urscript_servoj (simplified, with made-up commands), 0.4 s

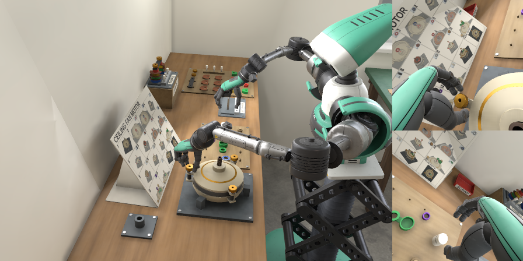R joints 103 76 -90 135 63 -74 62, 448 -215 150, 0 1 -100, 100 1 0, 56, tips 15 11 124, 24 82 125, 7 82 126, -10 40 66, -21 39 60. L joints 114 56 -113 98 100 -43 -4, 567 183 106, 0 2 -100, -74 68 1, 34, tips 15 -22 124, 24 -71 125, 6 -72 125, -10 -40 66, -22 -39 60. Torso joints 233. Base. Camera 455 1283 926, 7 -85 -52, -99 -10 3
right: servoj([1.7941, 1.3276, -1.5624, 2.3509, 1.0916, -1.2831, 1.0844])
right: rq_move(107)
right: set_thumb([0.015, 0.011, 0.124])
right: set_index([0.024, 0.082, 0.125])
right: set_middle([0.007, 0.082, 0.126])
right: set_ring([-0.010, 0.040, 0.066])
right: set_little([-0.021, 0.039, 0.060])
left: servoj([1.9870, 0.9695, -1.9667, 1.7068, 1.7369, -0.7542, -0.0694])
left: rq_move(164)
left: set_thumb([0.015, -0.022, 0.124])
left: set_index([0.024, -0.071, 0.125])
left: set_middle([0.006, -0.072, 0.125])
left: set_ring([-0.010, -0.040, 0.066])
left: set_little([-0.022, -0.039, 0.060])
set_torso([0.233])
set_base([0.000, 0.000, 0.0000])

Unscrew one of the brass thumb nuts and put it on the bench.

right: servoj([1.7962, 1.3297, -1.5607, 2.3511, 1.0947, -1.2836, 1.0819])
right: rq_move(106)
right: set_ring([-0.010, 0.041, 0.066])
left: servoj([1.6775, 0.7990, -1.5624, 1.2781, 2.1209, -1.2563, -1.1515])
left: rq_move(163)
left: set_thumb([0.016, -0.022, 0.124])
left: set_middle([0.007, -0.072, 0.125])
left: set_little([-0.021, -0.039, 0.059])
set_base([0.000, 0.000, -0.0002])
